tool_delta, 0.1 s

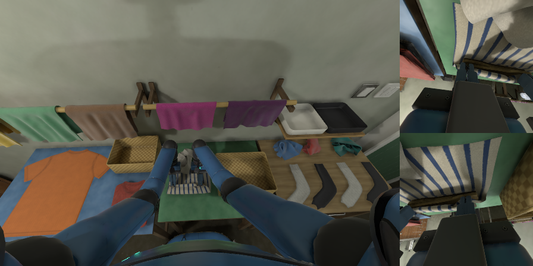R 1 861 326, 2 84 -54, 100 1 4, 2. L -151 861 321, 2 84 -54, 100 0 4, 7. Base. Head -3 52. Camera 1684, 0 78 62, 100 0 0

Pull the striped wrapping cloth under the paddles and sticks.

R508500503500498500499 L508500502500498500498 B500500500
